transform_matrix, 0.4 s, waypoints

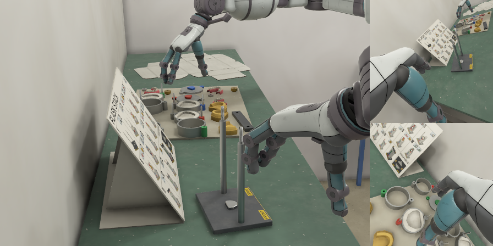R 676 -454 167, -1 2 -100, 86 51 0, 119, tips 21 -14 152, 30 130 154, 6 130 155. L 551 501 262, 3 -23 -97, -66 73 -19, 119, tips 22 14 152, 30 -130 154, 6 -130 154. Base. Camera 734 1163 620, -3 -93 -36, -100 4 -4
right matrix: -0.511 0.859 -0.009 0.676 0.859 0.511 0.016 -0.454 0.018 0.000 -1.000 0.167; gripper: 0.119; thumb: 0.021 -0.014 0.152; index: 0.030 0.130 0.154; middle: 0.006 0.130 0.155
left matrix: -0.753 -0.658 0.026 0.551 -0.645 0.729 -0.227 0.501 0.130 -0.188 -0.974 0.262; gripper: 0.119; thumb: 0.022 0.014 0.152; index: 0.030 -0.130 0.154; middle: 0.006 -0.130 0.154
base: 0.000 0.000 0.000

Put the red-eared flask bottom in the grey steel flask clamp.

right matrix: -0.551 0.834 -0.004 0.679 0.834 0.551 -0.003 -0.439 0.000 -0.004 -1.000 0.146
left matrix: -0.753 -0.658 0.027 0.551 -0.645 0.729 -0.227 0.501 0.130 -0.188 -0.973 0.262
